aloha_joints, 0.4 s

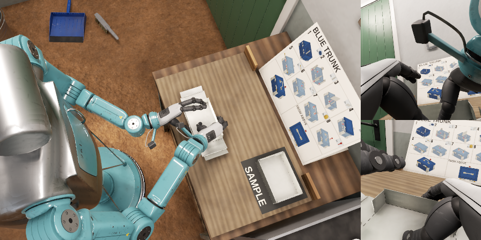R joints 31 12 -39 86 16 -44 56, 569 -14 32, 15 57 -80, 99 -9 12, 54, tips 16 13 124, 21 81 125, 5 82 125. L joints 13 6 -49 92 -84 -46 119, 517 3 89, 82 -33 -47, -57 -36 -74, 96, tips 12 14 122, 21 -106 124, 4 -107 125. Torso joints 331. Base. Camera 332 -340 1220, 11 30 -95, 94 -33 0
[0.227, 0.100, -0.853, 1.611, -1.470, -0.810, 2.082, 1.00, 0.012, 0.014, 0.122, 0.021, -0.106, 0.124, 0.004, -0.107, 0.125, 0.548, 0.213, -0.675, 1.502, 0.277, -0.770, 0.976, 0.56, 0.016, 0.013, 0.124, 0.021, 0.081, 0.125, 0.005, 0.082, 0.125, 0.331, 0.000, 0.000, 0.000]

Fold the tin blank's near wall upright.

[0.236, 0.096, -0.848, 1.608, -1.468, -0.809, 2.082, 0.94, 0.016, 0.005, 0.124, 0.021, -0.106, 0.124, 0.004, -0.106, 0.125, 0.537, 0.213, -0.682, 1.488, 0.263, -0.756, 0.970, 0.67, 0.000, 0.001, 0.122, 0.021, 0.080, 0.125, 0.004, 0.080, 0.125, 0.331, 0.000, 0.000, 0.000]
